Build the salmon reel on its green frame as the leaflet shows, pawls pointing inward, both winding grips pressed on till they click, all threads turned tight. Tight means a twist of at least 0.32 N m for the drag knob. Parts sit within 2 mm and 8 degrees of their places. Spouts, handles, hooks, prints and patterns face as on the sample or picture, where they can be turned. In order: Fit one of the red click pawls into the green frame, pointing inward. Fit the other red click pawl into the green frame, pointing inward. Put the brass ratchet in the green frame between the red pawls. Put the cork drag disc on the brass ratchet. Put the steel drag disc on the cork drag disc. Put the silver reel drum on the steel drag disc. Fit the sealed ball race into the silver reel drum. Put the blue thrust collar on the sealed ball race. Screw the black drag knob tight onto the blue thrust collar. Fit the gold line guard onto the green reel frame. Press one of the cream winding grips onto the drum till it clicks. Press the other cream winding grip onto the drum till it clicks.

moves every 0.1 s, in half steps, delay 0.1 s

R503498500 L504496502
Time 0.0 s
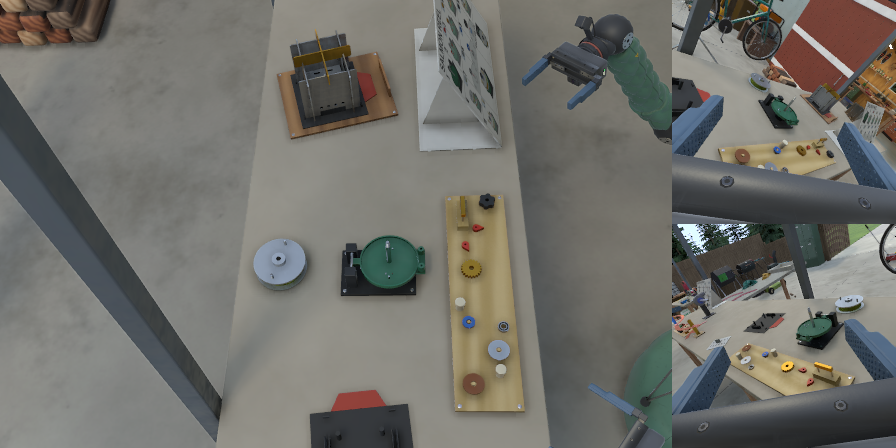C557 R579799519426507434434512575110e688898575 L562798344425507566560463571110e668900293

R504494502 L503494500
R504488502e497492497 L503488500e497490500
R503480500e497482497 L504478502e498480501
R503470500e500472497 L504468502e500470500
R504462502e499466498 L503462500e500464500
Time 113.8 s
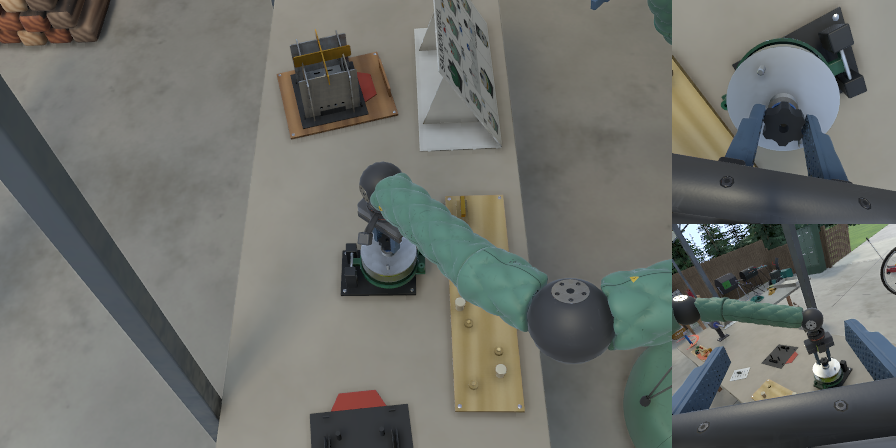C557 R579733519426507433434512575110e689831575 L491839456500600500432500574036e559737357

L504496505500606500500e495520525
L505496503500610500500
L505496503500608500500e497520521
L504496502500608500500
L504496502500600500500e497512524
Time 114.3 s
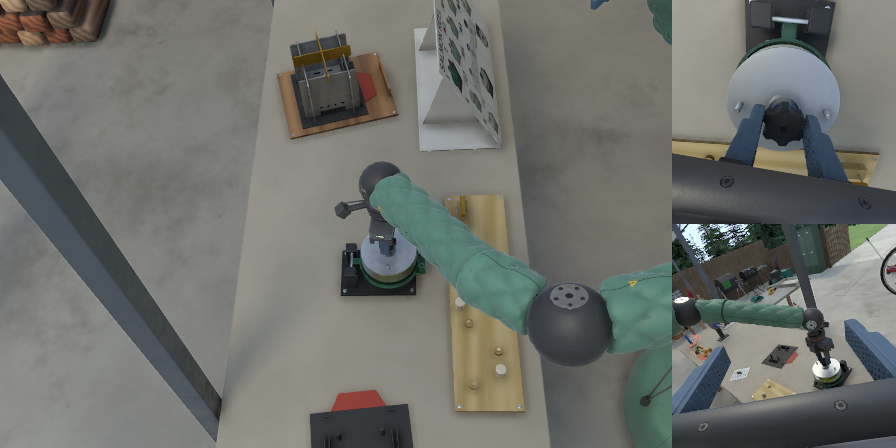C557 R579733519426507434434512575110e689831575 L490839456500600500528500596036e559739357

L504496502500560500500
L504496502500522500500
L503496500500504500500
hold
hold
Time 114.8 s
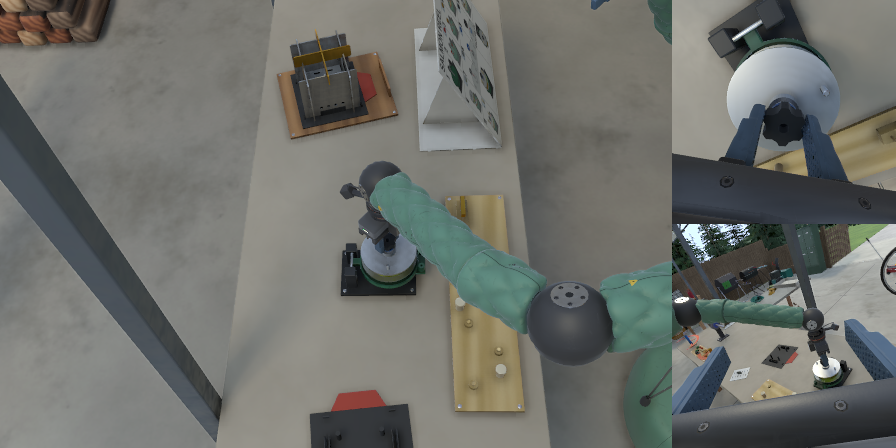C557 R579732519426507433434512575110e689831575 L491840456500600500569500572036e559739357

L504496499500500500511
hold
hold
L503496500
L503496500500492500500
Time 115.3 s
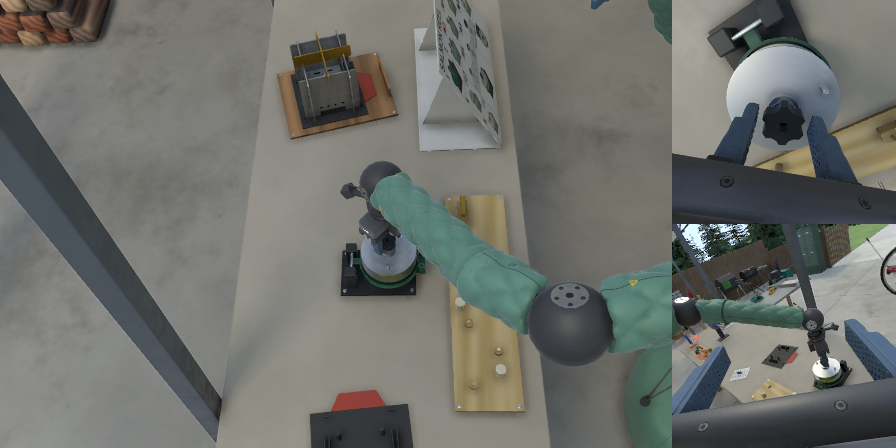C557 R579732519426507433434512575110e689831575 L491839456500600500570500572047e559739357

L503496500500454500500
L502496499500414500500e497510521
L502498499500394500500
L503496500498392501500e497504524
L503496500500394500500
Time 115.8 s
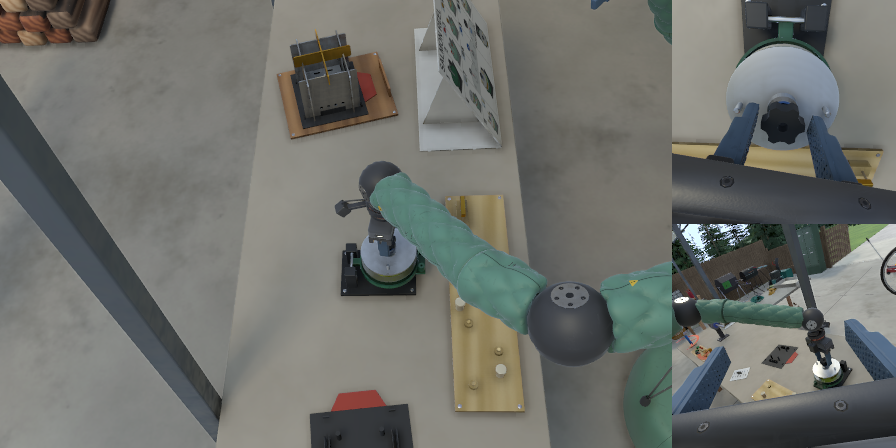C557 R579732519426507433434512575110e689831575 L491840456500600500512500599047e559739357

L501494502500394500500e497504524
L502496499500392500500
L503496500500392500500e495508525
L504498499500394500500
L504496499500390500500e495504525
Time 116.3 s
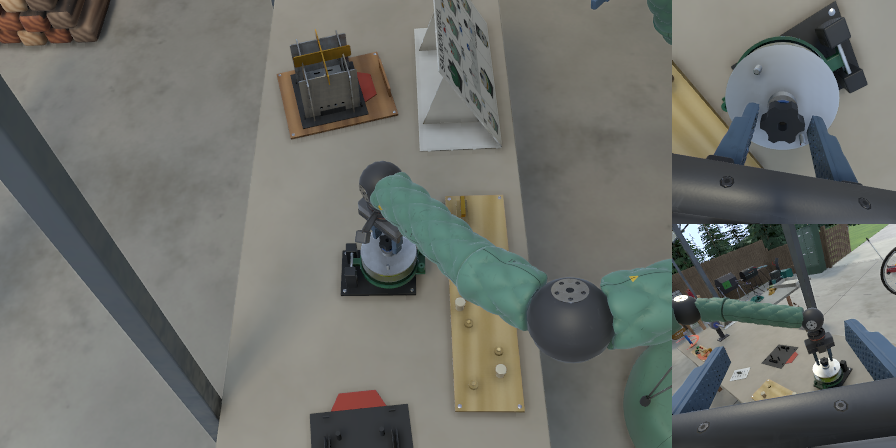C557 R579733519426507433434512575110e689831575 L491839456500600500422500563047e559737358

L503496497500390500500
L503496500500394500500e497506524
L503498500500392500500
Re495500497 L503496500500396500500e496504527
L503498497500392500500
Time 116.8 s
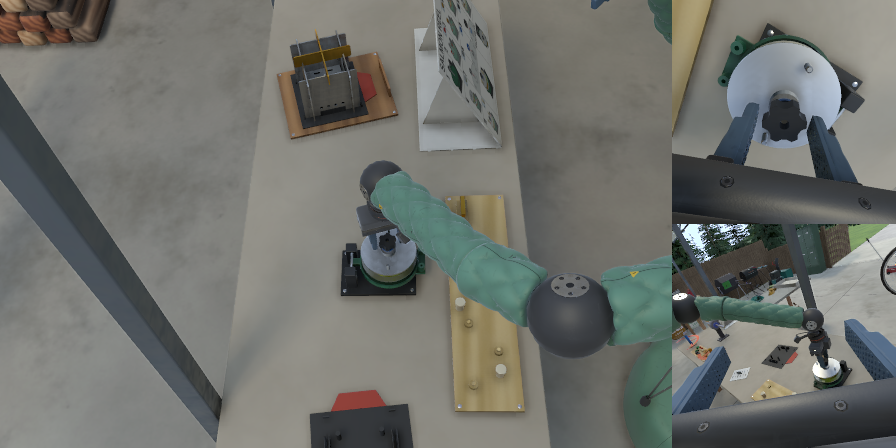C557 R579732519426507433434512575110e689831575 L491840456500600500406500466047e559735358

L502494499500392500500e495506525
L503496500500394500500
L503496500500394500500e495502528
L504496499500392500500
L503494500500390500500e495504525
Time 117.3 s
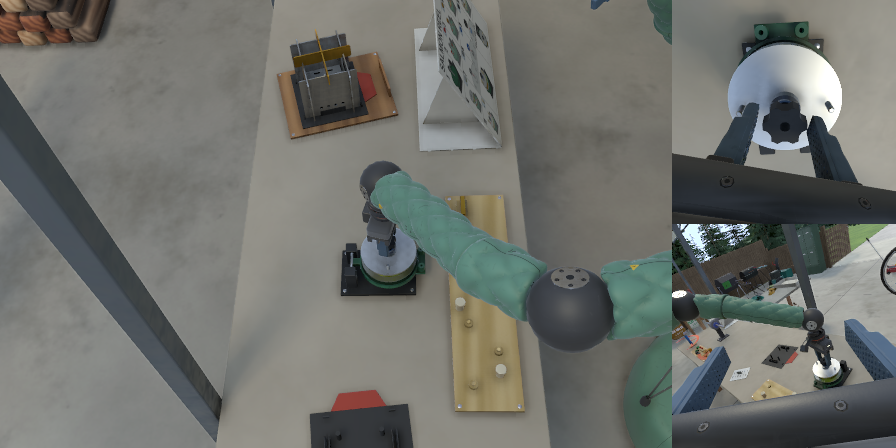C557 R579732519426507433434512575110e689831575 L491839456500600500478500402047e558733360

L503498500500390500500
Re495500497 L501496502500394500500e495504528
L503498500500394500500
L501494502500392500500e498500525
L503498497500392500500
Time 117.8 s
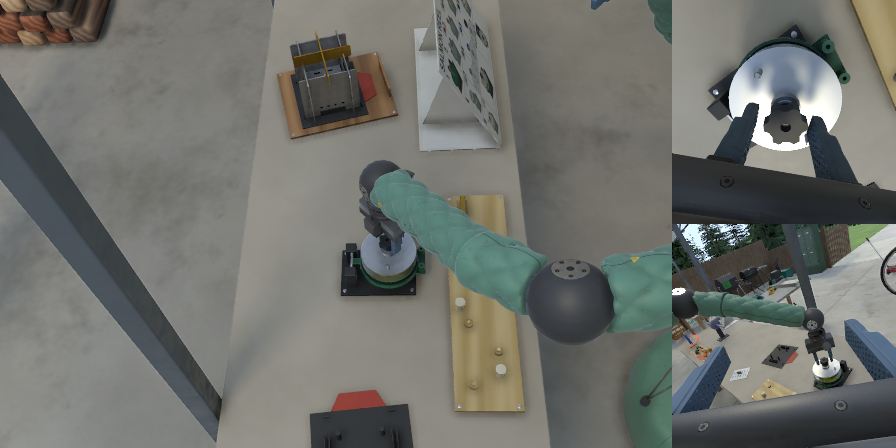C557 R579732519426507433434512575110e689831575 L491839456500600500573500432047e558730361

L503494500500394500500e496502527
L502496499500392500500
L503496500498402501500e496504529
L503498497498436501500
hold
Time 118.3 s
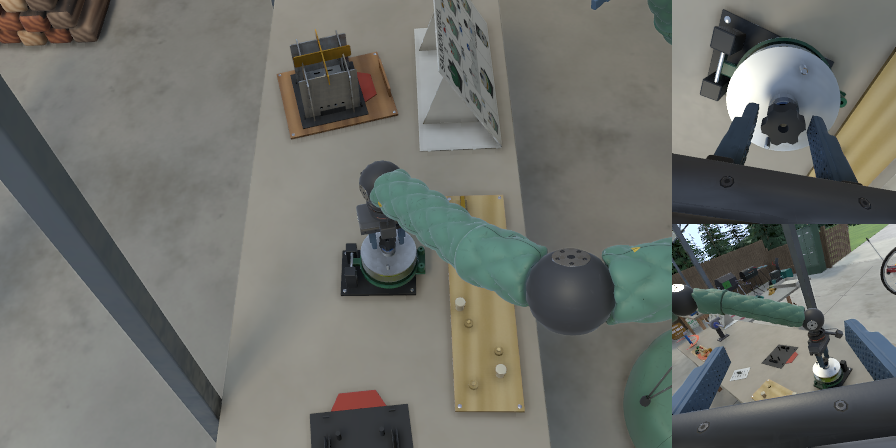C557 R579733519426507433434512575110e689831575 L491840456500600500598500519047e558727363

hold
L503498500500500500460
L503496500500500500460
L503496500500500500460
L503496500500500500490
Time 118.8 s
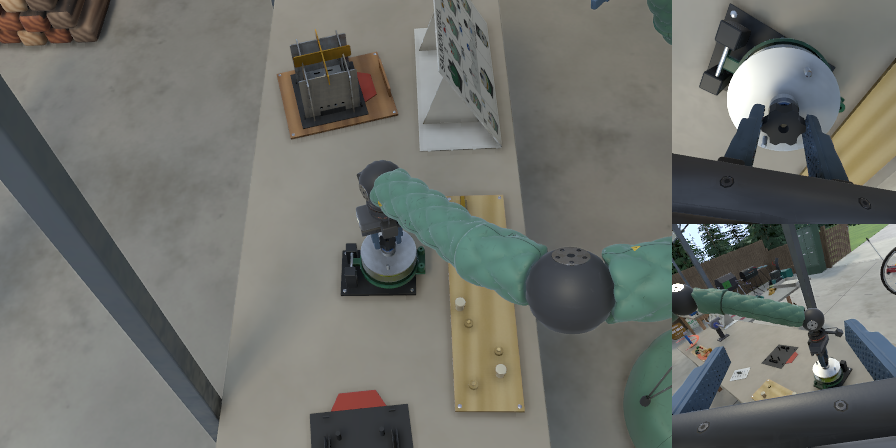C557 R579732519426507433434512575110e689831576 L491840456500600500597500523037e558726364

L503496500500500500490
L503496500500500500490
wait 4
L503496500500546500500e497518518
L503496500500592500500
L502496499500606500500e499528508
L502496499500608500500
L502496499500606500500e498528513
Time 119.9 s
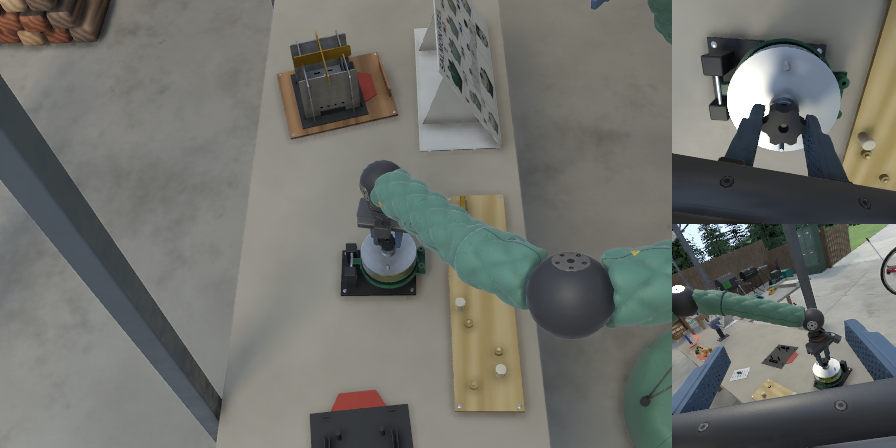C557 R579732519426507433434512575110e689831575 L491840456500600500595500469037e558728363

L502496499502608499500
L500496500502606499500e499522514
L500496500500608500500
L500496500500606500500e496528514
L498496501502606499500e497522515
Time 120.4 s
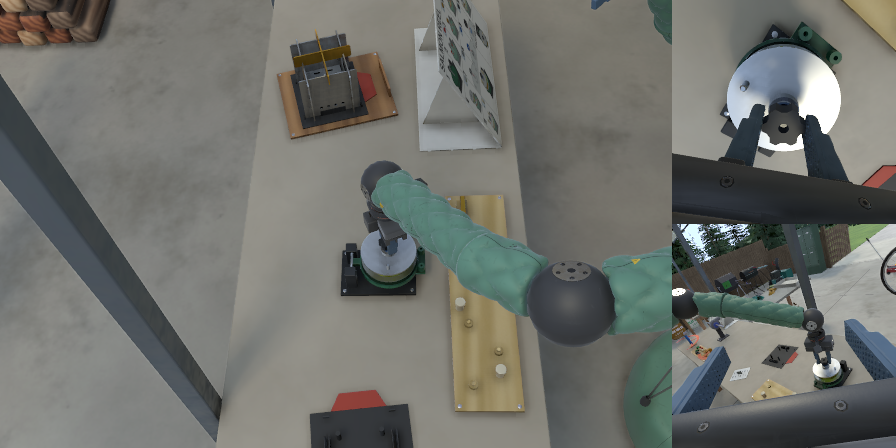C557 R579732519426507433434512575110e689831575 L491840456500600500523500403037e558731361

L498496501500610500500
L498496501500608500500
L500496503500608500500e495526519
L500496503500608500500
L500496503500608500500e495520522
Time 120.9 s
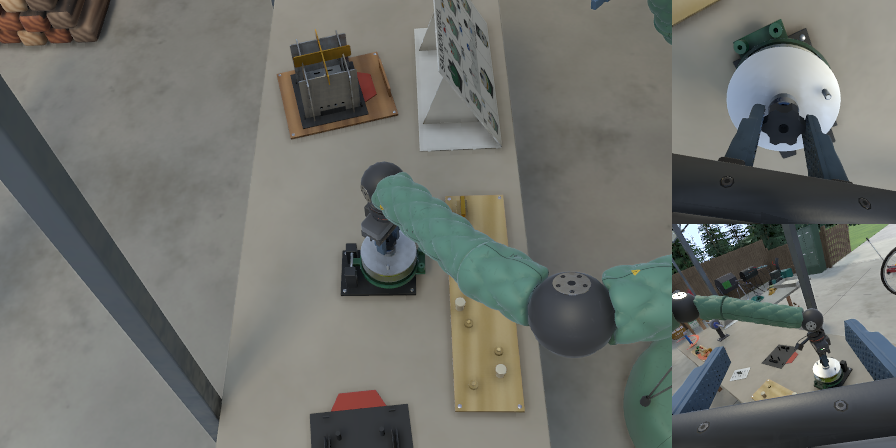C557 R579732519426507433434512575110e689831575 L491840455500600500430500428037e558734359

L500496503500608500500
L501496504500608500500e497518521
L501496504500604500500
L501496504500610500500e497520521
L501496504500608500500
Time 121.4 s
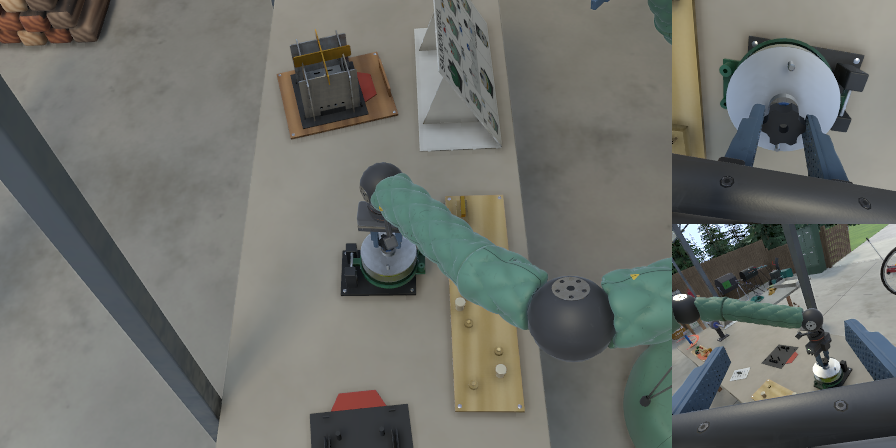C557 R579732519426507433434512575110e689831575 L491840455500600500402500522037e559736358

L504496505500606500500e497518521
L504496505500608500500
L504496505500608500500e497514524
L504496505500608500500
L505496503500608500500
